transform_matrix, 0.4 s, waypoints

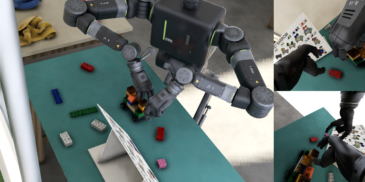R 329 -12 131, 0 0 -100, 41 91 0, 43, tips 15 18 124, 24 76 125, 6 76 125, -10 39 65, -22 39 59. L 403 84 152, 0 0 -100, -87 50 0, 45, tips 15 -17 124, 24 -77 126, 6 -76 126, -10 -40 66, -22 -40 59. Base. Camera 1445 511 1341, -65 -33 -69, -52 85 8
right matrix: -0.914 0.406 0.002 0.329 0.406 0.914 0.004 -0.012 0.000 0.005 -1.000 0.131; gripper: 0.043; thumb: 0.015 0.018 0.124; index: 0.024 0.076 0.125; middle: 0.006 0.076 0.125; ring: -0.010 0.039 0.065; little: -0.022 0.039 0.059
left matrix: -0.496 -0.868 -0.002 0.403 -0.868 0.496 0.003 0.084 -0.001 0.003 -1.000 0.152; gripper: 0.045; thumb: 0.015 -0.017 0.124; index: 0.024 -0.077 0.126; middle: 0.006 -0.076 0.126; ring: -0.010 -0.040 0.066; little: -0.022 -0.040 0.059
base: 0.000 0.000 0.000

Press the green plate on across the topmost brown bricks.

right matrix: -0.920 0.393 0.006 0.329 0.393 0.920 -0.002 -0.013 -0.006 0.000 -1.000 0.131; gripper: 0.047; thumb: 0.015 0.014 0.125; index: 0.023 0.082 0.126; middle: 0.006 0.071 0.124; ring: -0.010 0.040 0.065; little: -0.021 0.039 0.059
left matrix: -0.490 -0.872 -0.003 0.403 -0.872 0.490 -0.002 0.083 0.003 0.002 -1.000 0.152; thumb: 0.015 -0.017 0.125; middle: 0.006 -0.077 0.126; ring: -0.010 -0.040 0.065; little: -0.021 -0.039 0.059
